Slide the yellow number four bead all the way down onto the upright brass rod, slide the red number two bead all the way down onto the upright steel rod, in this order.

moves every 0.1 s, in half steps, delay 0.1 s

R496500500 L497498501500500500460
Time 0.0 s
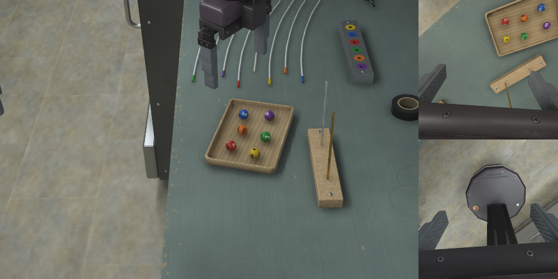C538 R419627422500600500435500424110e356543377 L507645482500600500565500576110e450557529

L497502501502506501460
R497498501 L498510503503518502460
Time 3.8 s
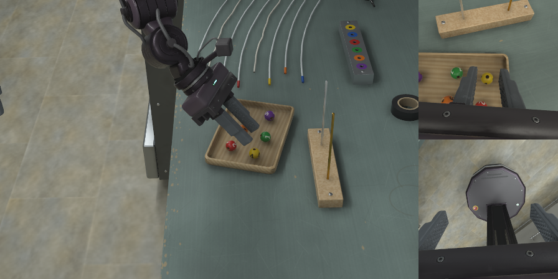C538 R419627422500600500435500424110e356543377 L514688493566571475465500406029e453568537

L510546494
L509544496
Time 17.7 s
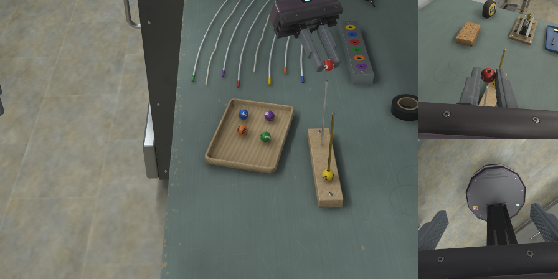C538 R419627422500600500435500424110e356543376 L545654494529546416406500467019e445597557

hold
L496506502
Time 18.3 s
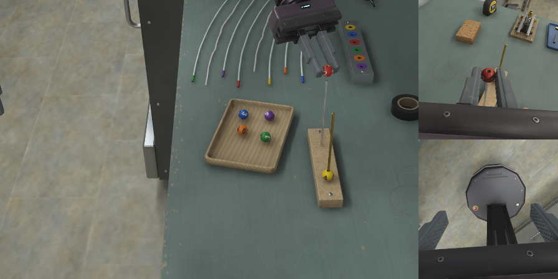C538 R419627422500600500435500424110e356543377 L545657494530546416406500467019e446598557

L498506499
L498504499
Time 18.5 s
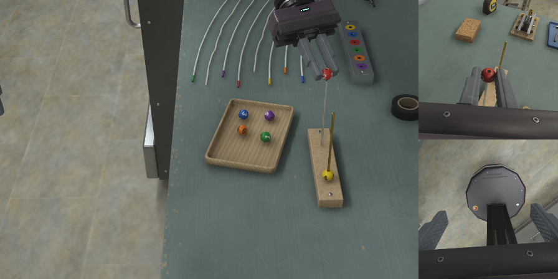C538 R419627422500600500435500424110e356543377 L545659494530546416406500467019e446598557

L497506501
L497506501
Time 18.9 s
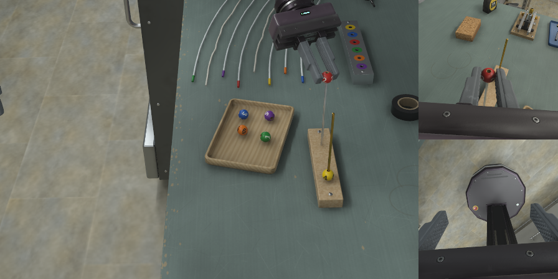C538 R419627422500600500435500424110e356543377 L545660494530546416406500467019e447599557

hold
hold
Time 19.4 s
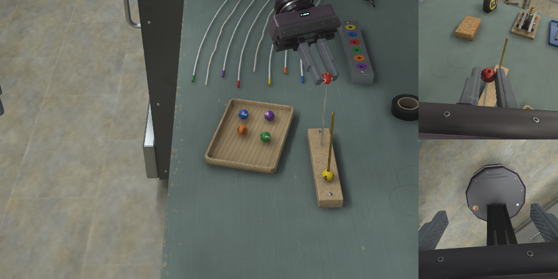C538 R419627422500600500435500424110e356543377 L545661494530546416406500467019e447599557

L497532501
L498552499
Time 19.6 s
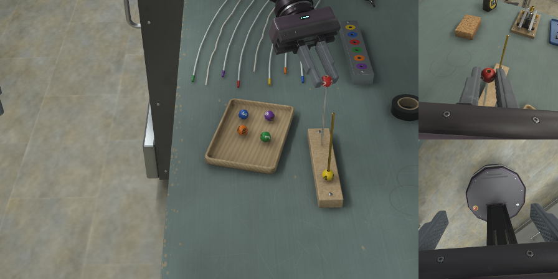C538 R419627422500600500435500424110e356543377 L545662494530546416406500467019e447599556

L498570499
L497578501
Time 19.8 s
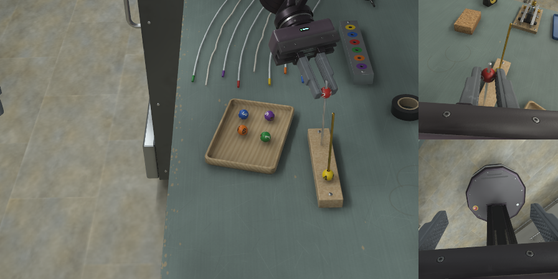C538 R419627422500600500435500424110e356543377 L545670494529546416406500467019e449601555

L497578501
L497572501
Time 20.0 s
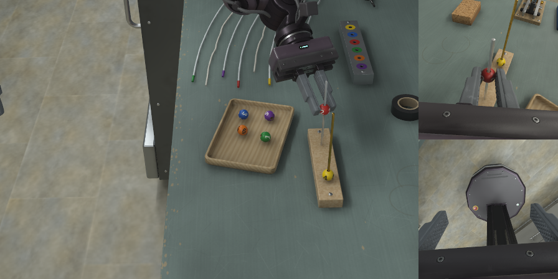C538 R419627422500600500435500424110e356543377 L545679494529546416406500467019e452604553

L497564501
L498546499
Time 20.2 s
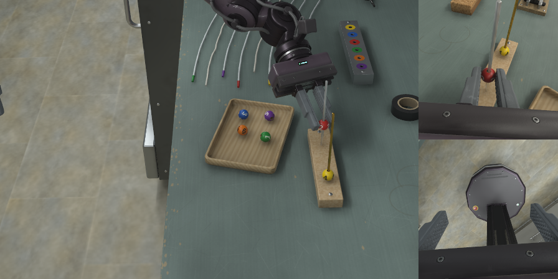C538 R419627422500600500435500424110e356543377 L545687494529546416406500467019e455608550

L497530501
L497516501
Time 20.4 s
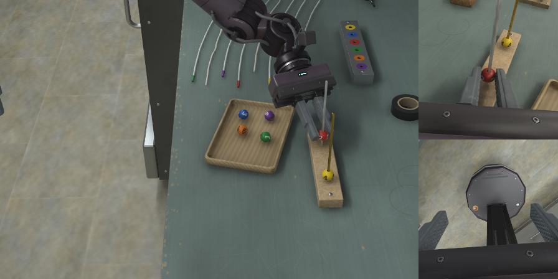C538 R419627422500600500435500424110e356543377 L545692494529546416406500467019e457611548

L498508499
hold
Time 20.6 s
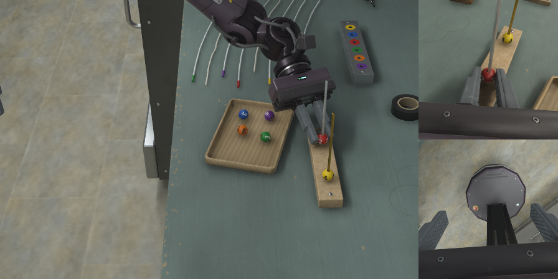C538 R419627422500600500435500424110e356543377 L545694494529546416406500467019e458613547

hold
hold
L497496501498500499510
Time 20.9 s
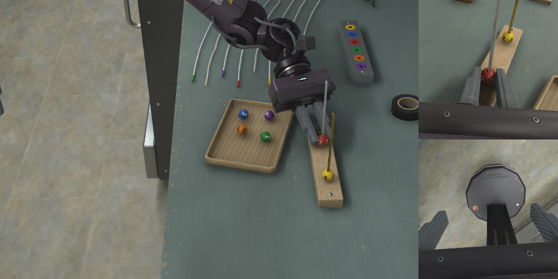C538 R419627422500600500435500424110e356543377 L545694494530546416406500467019e458613547

hold
L496498500500500500500
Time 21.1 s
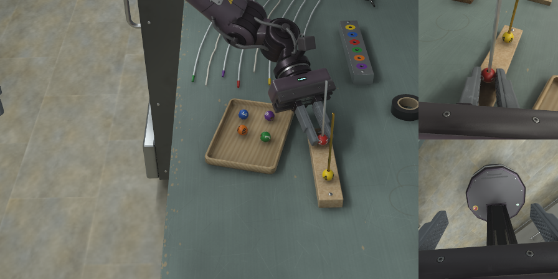C538 R419627422500600500435500424110e356543377 L545694494530546416406500467019e459613547

hold
L498496499
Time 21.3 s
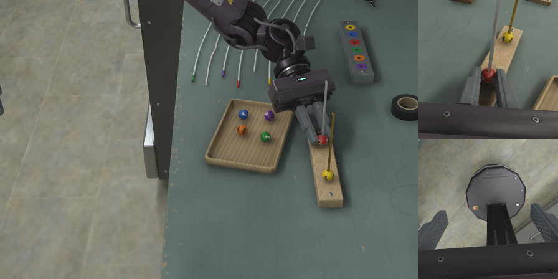C538 R419627422500600500435500424110e356543377 L545694494530546416406500467019e459613547

L498496499
L494492506
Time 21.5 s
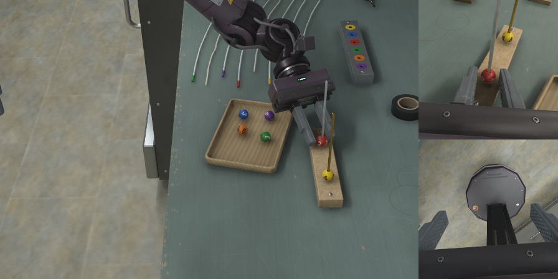C538 R419627422500600500435500424110e356543377 L545694494530546416406500467029e459613547

L488486521
L483468538
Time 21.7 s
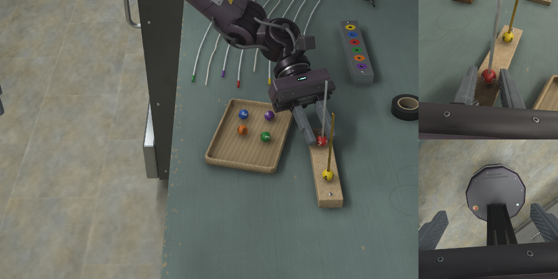C538 R419627422500600500435500424110e356543377 L545694494529546416406500467029e458613547

L477448556
L476432558
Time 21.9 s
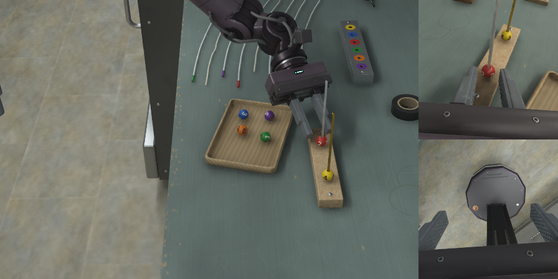C538 R419627422500600500435500424110e356543377 L544692497529546416406500467029e456611549

L480426548
L484434532
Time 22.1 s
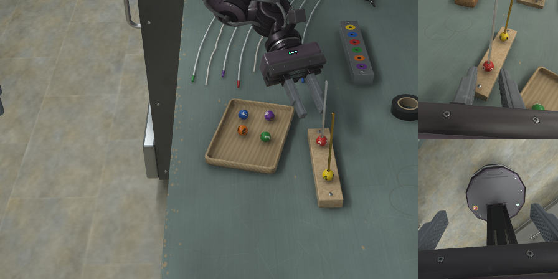C538 R419627422500600500435500424110e356543377 L541684506530546416406500467029e453605553

L489454519e479482516
L495474509
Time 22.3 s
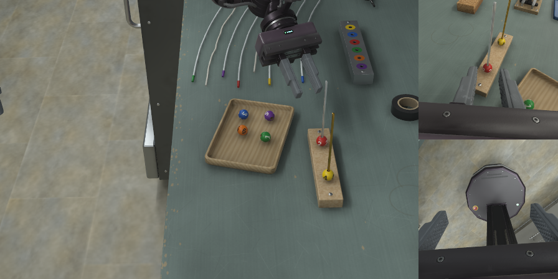C538 R419627422500600500435500424110e356543377 L540676510530546416406500467029e449601555

hold
L497496501
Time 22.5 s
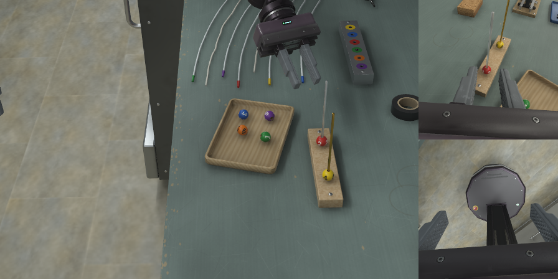C538 R419627422500600500435500424110e356543377 L539673511530546416406500467029e447600556

hold
hold
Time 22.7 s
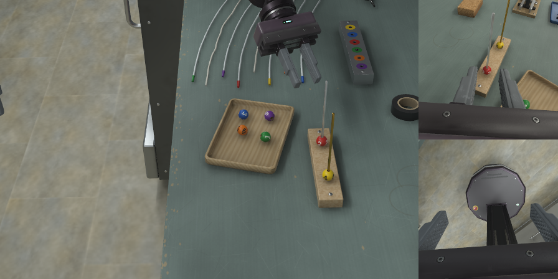C538 R419627422500600500435500424110e356543377 L539673511529546416406500467029e447599556

hold
hold
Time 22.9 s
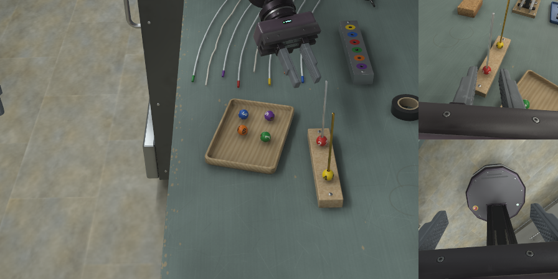C538 R419627422500600500435500424110e356543377 L539673511529546416406500467029e447599556

hold
hold
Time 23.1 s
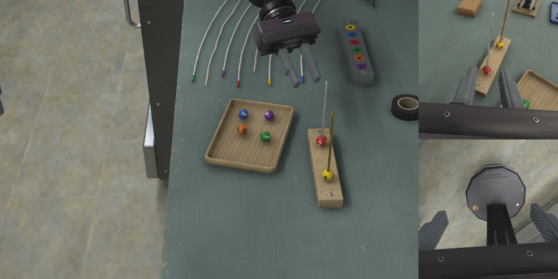C538 R419627422500600500435500424110e356543377 L539673511529546416406500467029e447599556

hold
hold
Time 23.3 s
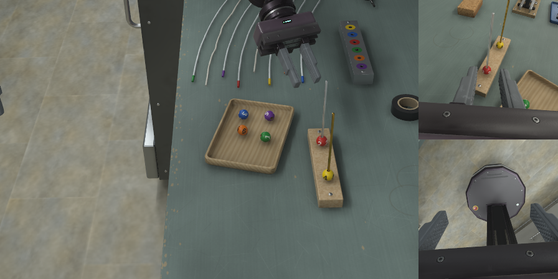C538 R419627422500600500435500424110e356543377 L539673511529546416406500467029e447599556

done
